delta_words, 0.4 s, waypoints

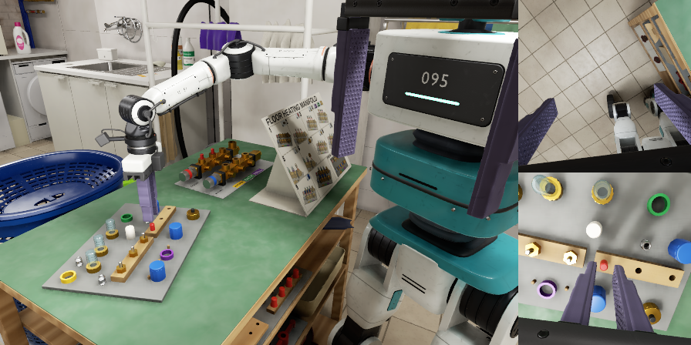R -264 457 777, 0 100 0, 7 0 100, 22. L 125 121 288, 0 100 0, -55 0 83, 128. Base. Camera 1328, 0 41 91, 100 -1 0

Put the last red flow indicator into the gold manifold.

R down 33 tipaway 0 L right 0 B500500500
